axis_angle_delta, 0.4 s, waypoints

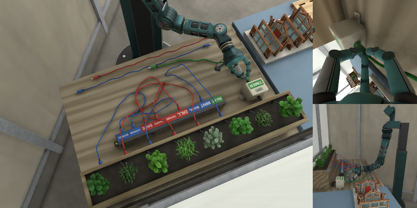R 379 548 43, 51 62 -59, -81 13 -56, 11, tips 0 -18 152, 10 6 153, -10 6 153. Base. Camera 938 197 1057, -36 -6 -93, -6 100 -4

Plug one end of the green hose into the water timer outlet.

position: 0.6 0.2 0.0; rotation: -0.43 -0.36 -0.83 0.1; gripper: 0.0; thumb: 0.0 0.0 0.1; index: -1.4 -0.8 -0.9; middle: 1.4 -0.8 -0.8
base: 0.0 0.0 0.0
